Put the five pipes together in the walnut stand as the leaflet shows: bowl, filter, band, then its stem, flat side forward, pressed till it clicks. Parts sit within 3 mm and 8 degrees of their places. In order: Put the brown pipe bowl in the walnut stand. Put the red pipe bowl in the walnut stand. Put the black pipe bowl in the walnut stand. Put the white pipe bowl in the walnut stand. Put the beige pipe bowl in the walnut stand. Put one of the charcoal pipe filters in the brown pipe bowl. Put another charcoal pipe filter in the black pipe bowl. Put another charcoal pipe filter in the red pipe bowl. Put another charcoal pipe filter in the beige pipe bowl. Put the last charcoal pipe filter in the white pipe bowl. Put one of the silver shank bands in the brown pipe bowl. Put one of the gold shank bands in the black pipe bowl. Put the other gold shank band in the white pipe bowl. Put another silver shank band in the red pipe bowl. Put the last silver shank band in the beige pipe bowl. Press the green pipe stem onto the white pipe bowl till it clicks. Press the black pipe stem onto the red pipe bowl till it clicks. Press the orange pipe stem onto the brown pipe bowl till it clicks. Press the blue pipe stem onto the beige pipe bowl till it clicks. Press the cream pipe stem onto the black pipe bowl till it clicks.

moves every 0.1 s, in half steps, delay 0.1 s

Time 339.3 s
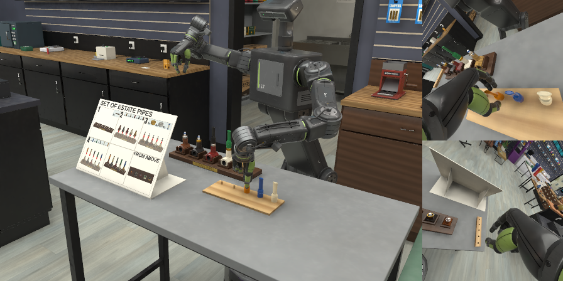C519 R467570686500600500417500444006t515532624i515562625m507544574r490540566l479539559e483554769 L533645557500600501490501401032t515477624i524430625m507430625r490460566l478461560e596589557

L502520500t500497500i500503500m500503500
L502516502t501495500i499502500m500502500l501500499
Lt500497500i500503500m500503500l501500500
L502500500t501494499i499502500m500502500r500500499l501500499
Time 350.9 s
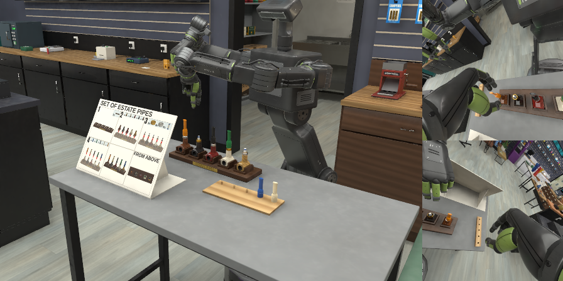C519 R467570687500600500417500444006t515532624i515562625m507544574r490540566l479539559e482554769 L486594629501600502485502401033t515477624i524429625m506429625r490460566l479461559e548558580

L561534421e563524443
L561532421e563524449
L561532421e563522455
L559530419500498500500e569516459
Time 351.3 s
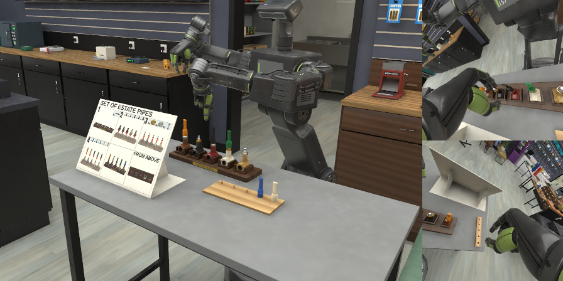C519 R467570687500600500417500444006t515532624i515562625m507544574r490540566l479539559e483554769 L499601611500600502486502401033t515477624i524429625m506429625r490460566l479461559e562564566

L561534419e565516465
L561530421
L561532419498500498500
L559532421498498498500
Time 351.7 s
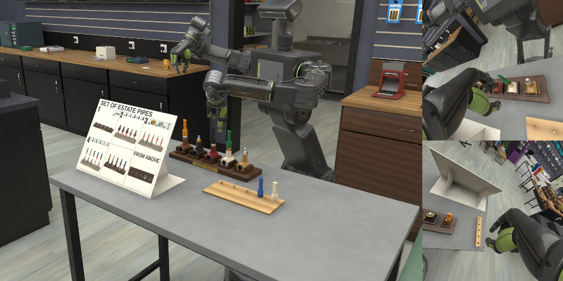C519 R467570687500600500417500444006t515532624i515562625m507544574r490540566l479539559e483554769 L512609594500600502487502401033t515477624i524429625m506429625r490460566l479461559e578567558

L559532421
L559532421e556508487
L559532419498500500500e550500489
L559532419498498500500
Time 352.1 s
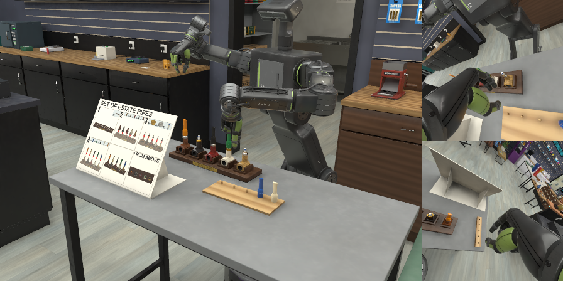C519 R467570687500600500417500444006t515532624i515562625m507544574r490540566l479539559e483554769 L525616576500600502488502401033t515477624i524429625m506429625r490460566l479461559e591571554

L559534423
L557538425
L551548433
L543556443
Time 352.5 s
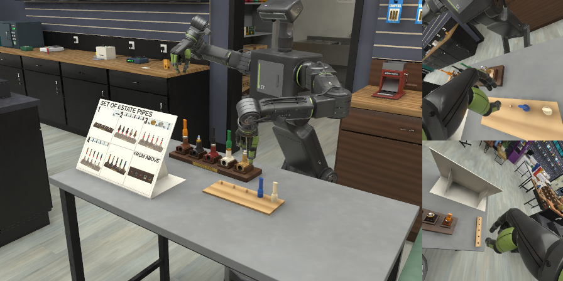C519 R467569686500600500417500444006t515532624i515562625m507544574r490540566l479539559e482555769 L539626557500600502489502401033t515477624i524429625m506429625r490460566l479461559e603574553

L531562463
L518564478498498500500e496516502
L508550492
L502530500
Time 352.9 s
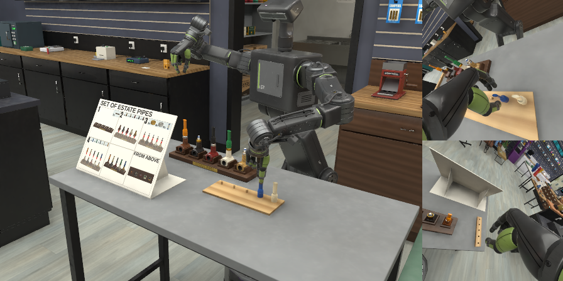C519 R467569686500600500417500444006t515532624i515562625m507544574r490540566l479539559e482554769 L545638549501600502490502401033t515477624i524429625m506429625r490460566l479461559e604577553

L502514502
L502502502
hold
hold
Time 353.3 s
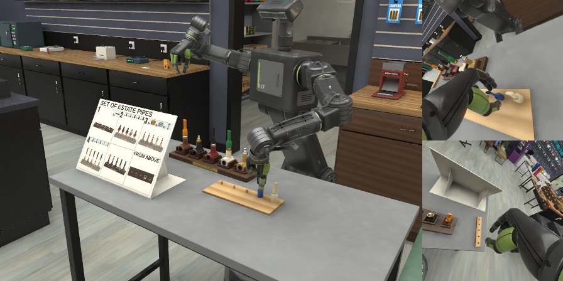C519 R467570686500600500417500444006t515532624i515562625m507544574r490540566l479539559e482554769 L545643549500600501490501401033t515477624i524429625m506429625r490460566l479461559e603578553

hold
hold
L500498502
L498498504
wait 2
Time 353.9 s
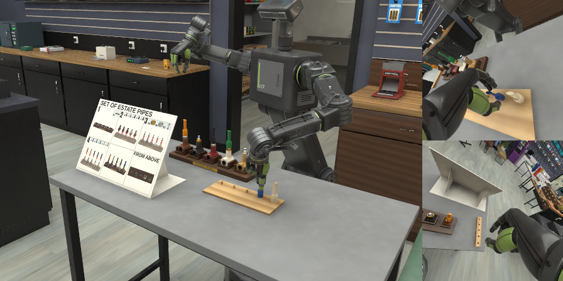C519 R467570686500600500417500444006t515532624i515562625m507544574r490540566l479539559e482554769 L544643549500600501490501401033t515477624i524429625m506429625r490460566l479461559e603578553

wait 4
L502502500498502500500
L502506500
L502514502
L502520502
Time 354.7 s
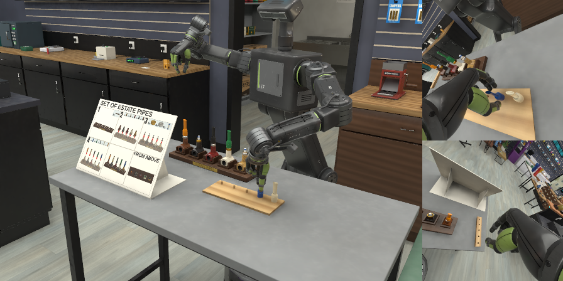C519 R467570686500600500417500444006t515532624i515562625m507544574r490540566l479539559e482554769 L544643549500600500489500401033t515477624i524429625m506429625r490460566l479461559e603579554

L502522502
L502520502t500497500i500504500m500504500
L502514502t501494499i500503499m500502499
L500506500t500497500i500503500m500503500
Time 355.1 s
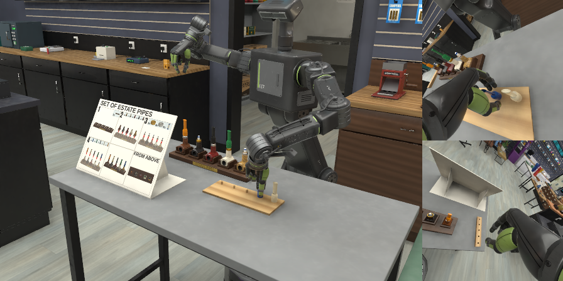C519 R467570686500600500417500444006t515532624i515562625m507544574r490540566l479539559e482554769 L545648549501600500489500401032t515477624i524430625m506430625r490460566l479461559e602581554

Lt501493499i500503499m500502499r500500499
L502498502t500501501i500500501m500501501r500499500
Lt500496499i500502500m500502500r500500499
Lt499498501i500503501m500503501r500500501
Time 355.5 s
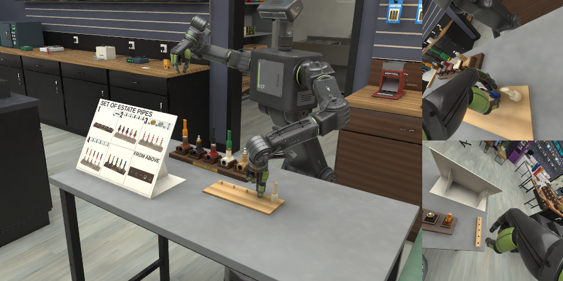C519 R467570686500600500417500444006t515532624i515562625m507544574r490540566l479539559e482554769 L544650549500600500489500401022t516471624i524434625m506433625r490460566l479461559e602581554

Lt500496500i500505500m500505500
Li500505500
Lt500496500i500506500m500505500
Lt500499500i500501500m500501500
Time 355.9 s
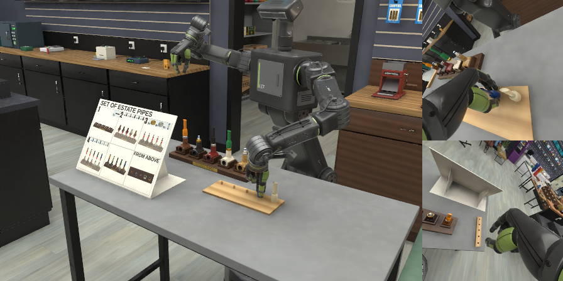C519 R467570686500600500417500444006t515532624i515562625m507544574r490540566l479539559e482554769 L544650549500600500489500401016t515469624i524438626m506437625r490460566l479461559e602581554

Lt501491497i499504498m500504498r500500498l500500499
Lt501483494i499507497m500507496r500500497l500500497
Lt502480492i498509496m500509495
Lr500500497
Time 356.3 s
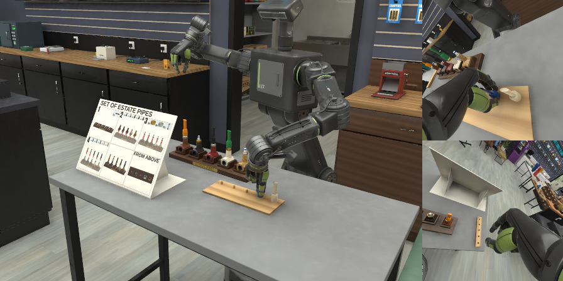C519 R467570686500600500417500444006t515532624i515562625m507544574r490540566l479539559e482554769 L544649549500600500489500401012t516466624i524440625m506438625r490460565l479460558e602581554

Li498510497m499510497r500500497l501500498
Lt501483494m499510496l501499498
Lr500500497l501499498
L500496502r500500497l500500498
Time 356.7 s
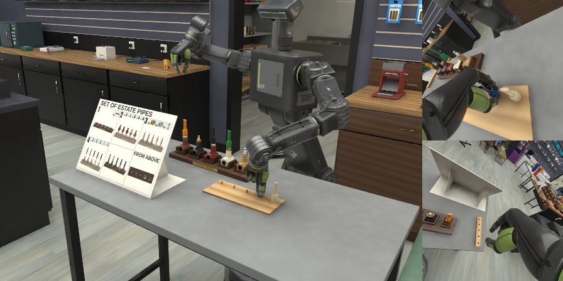C519 R467570686500600500417500444006t515532624i515562625m507544574r490540566l479539559e482554769 L544650549500600500489500401011t516465623i523440625m505439625r490460561l479460555e602581554

L500484502
L500468504t501482494r500499497l500500498
L500454514
L497448530502502500500
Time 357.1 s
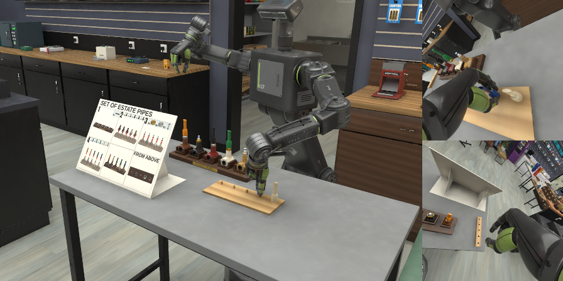C519 R467570686500600500417500444006t515532624i515562625m507544574r490540566l479539559e482554769 L544646549500600500489500401011t516466623i523441625m505439625r491460559l479460553e603580554

L491444554502504500500r499499499l500499499e508478496
L487446576502504500500e506476496
L485450586502504500500
L484454588504504500500t500482493r500499499l500499499
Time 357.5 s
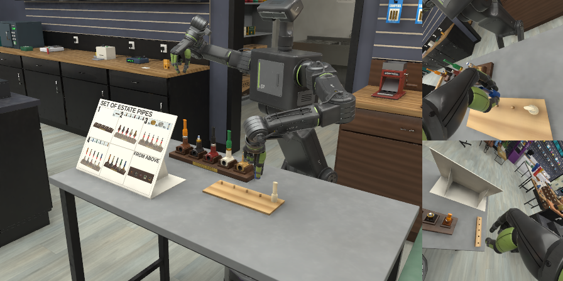C519 R467570686500600500417500444006t515532624i515562625m507544574r490540566l479539559e482554769 L542635560500600501487501401011t516466624i523440625m505439625r490459557l479459552e605575553

L484454588504506500500
L482454588504506500500
L482456588504506502500
L484460588504504502500
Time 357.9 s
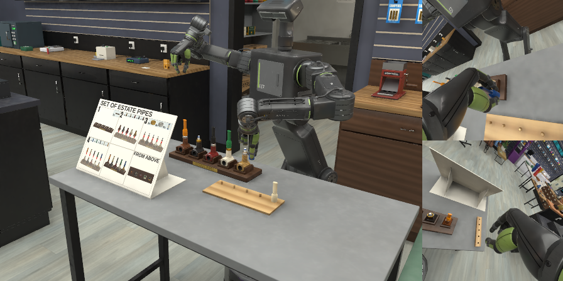C519 R467570686500600500417500444006t515532624i515562625m507544574r490540566l479539559e482554769 L538625579500600502483503402010t515465624i523441625m505439625r490458556l478458551e603574553

L487472580504504500500e472490502
L489486566
L493502540502502500500
L500514516
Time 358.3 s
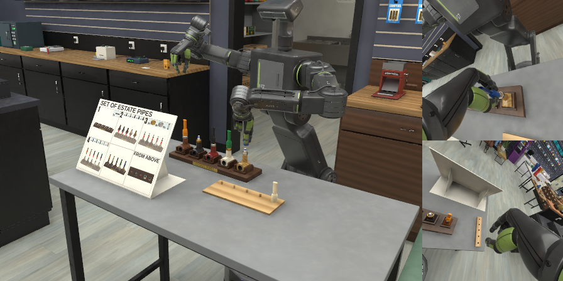C519 R467570687500600500417500444006t515532624i515562625m507544574r490540566l479539559e482554769 L534619598500600504479504402010t515465623i523441625m505439625r490458556l478458551e596573553

L502512504
L504504500
hold
hold
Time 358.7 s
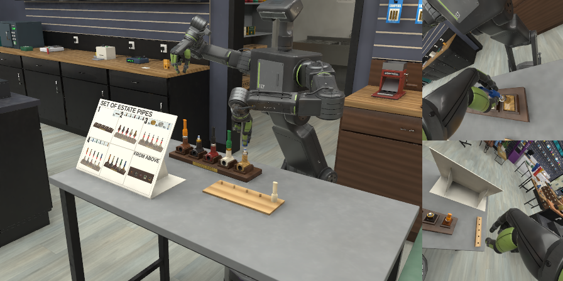C519 R467570686500600500417500444006t515532624i515562625m507544574r490540566l479539559e482554769 L534622599500600505479505402010t515465623i523441625m505439625r490458556l478458551e596574554

hold
hold
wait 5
L504502498498504498500
L504504496496506496500
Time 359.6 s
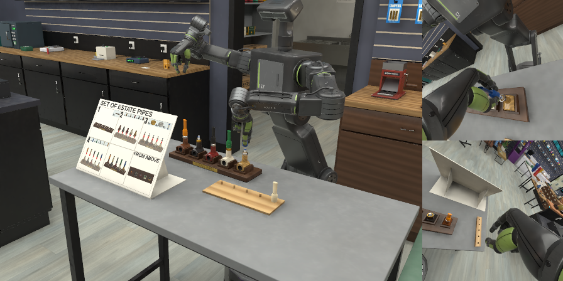C519 R467570687500600500417500444006t515532624i515562625m507544574r490540566l479539559e482554769 L534622598500600505479505402010t515465623i523441625m505439625r490458556l478458551e596574554

L502506498
L500508502
L502512502
L504514500
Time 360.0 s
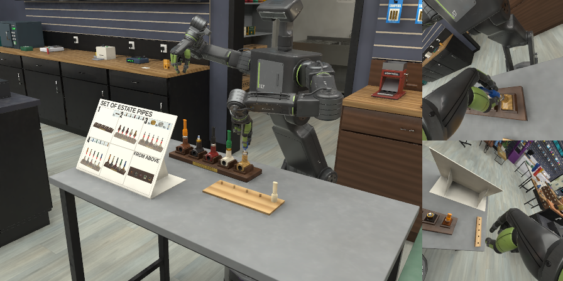C519 R466570687500600500417500444006t515532624i515562625m507544574r490540566l479539559e482554769 L534624598502600503477504403010t515465623i523441625m505439625r490458556l478458551e595574554

L504514500
L502514500
L502510500
L502504500
